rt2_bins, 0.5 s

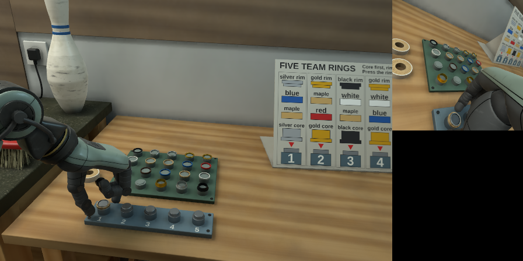R 354 -249 38, 0 0 -100, 64 -77 0, 21, tips 19 28 149, 20 84 150, 8 52 87, -13 49 78. Camera -110 -392 414, 90 -7 -42, -6 -100 4

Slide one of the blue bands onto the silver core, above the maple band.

0 132 125 140 128 128 128 209 128 128 128 128 128 128 128 128 130 128 127 129
